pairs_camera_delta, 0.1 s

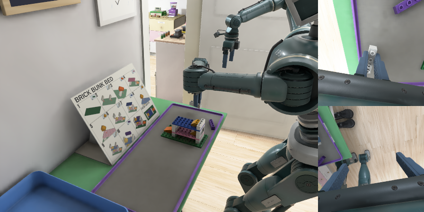R 367 -233 1319, 1 87 49, 50 -43 75, 110. L 195 -13 1263, 2 87 49, -65 38 -65, 14. Base. Camera 675, -1 -87 -49

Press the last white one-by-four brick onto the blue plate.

L: position x=-7 y=-7 z=-16 rotation rx=-0.1 ry=-8.1 rz=-5.0 grip=-7 | base forward=+0 left=+0 turn_left=+0.0
